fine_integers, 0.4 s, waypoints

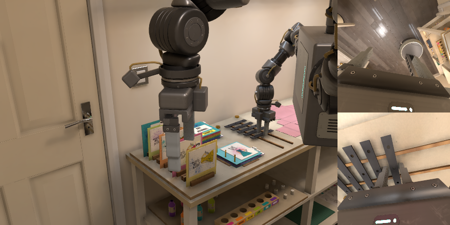R 221 -568 817, 0 0 -100, -77 64 0, 31. L 384 501 1247, 0 0 -100, 0 -100 0, 110. Base. Camera 258 1029 1521, 25 -90 -35, -97 -25 -4
22072,-56779,81722,-13339,28416,61,3093,38366,50094,124721,31416,-2,-7,11000,0,0,0

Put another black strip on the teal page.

22072,-56779,81522,-13346,28404,49,0,38428,50173,124642,31418,-4,-3,11000,-69,-1,7
